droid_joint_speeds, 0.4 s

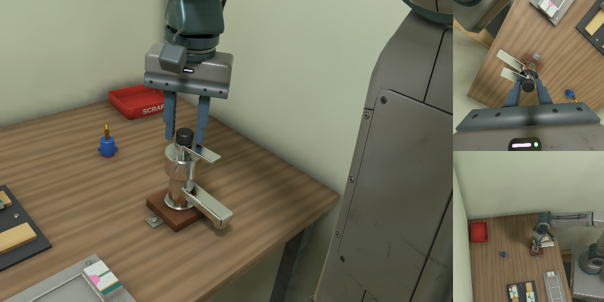R joints 3 -1 3 112 0 68 -148, 432 -1 150, 1 0 -100, 53 85 0, 33. Torso joints 393. Camera -28 205 452, 72 -44 -54, -45 -88 12

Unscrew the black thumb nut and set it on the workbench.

[0.02, 0.00, 0.02, 0.01, 0.01, 0.00, 1.86, 0.70, 0.000]
